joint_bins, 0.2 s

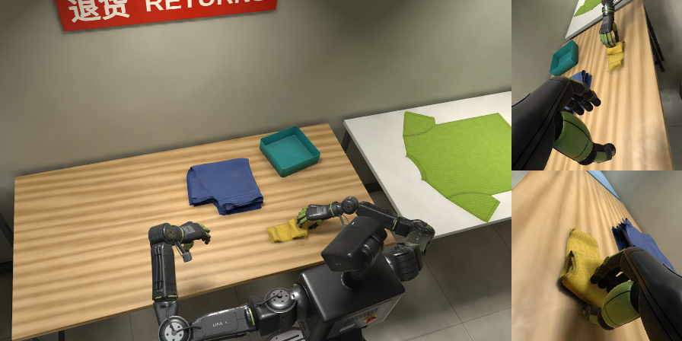R joints 37 52 -55 101 93 -40 -43, 459 -136 22, 13 26 -96, 38 88 29, 31, tips 15 24 124, 21 70 125, 4 71 125, -12 70 122, -28 71 109. L joints 70 86 -54 99 126 -82 -54, 384 374 262, 3 -8 -100, -34 93 -9, 59, tips 15 -10 125, 21 -84 125, 4 -84 125, -13 -85 121, -28 -87 110. Torso joints 407. Base. Camera -410 591 1673, 57 -30 -77, -38 -92 8

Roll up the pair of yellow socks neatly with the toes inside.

128 128 128 128 129 129 127 56 129 133 127 128 125 127 128 126 127 128 126 128 129 127 128 128 128 128 128 128 128 128 158 128 128 128 128 128 128 128 128 128 128 128 128 128 128 128 128 128 128 128
